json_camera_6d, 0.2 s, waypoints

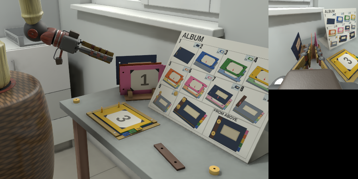R -103 -123 1122, 92 33 23, 12 33 -94, 13. Base. Camera 452, 0 -93 -37
{"arm": {"position": [-0.103, -0.123, 1.122], "rotation": [0.384, -0.886, -0.259, 0.121, 0.326, -0.938], "gripper": 0.013}, "base": [0.000, 0.000, 0.000]}

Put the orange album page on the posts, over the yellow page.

{"arm": {"position": [-0.097, -0.120, 1.128], "rotation": [0.350, -0.884, -0.310, 0.151, 0.380, -0.913], "gripper": 0.013}, "base": [0.000, 0.000, 0.000]}
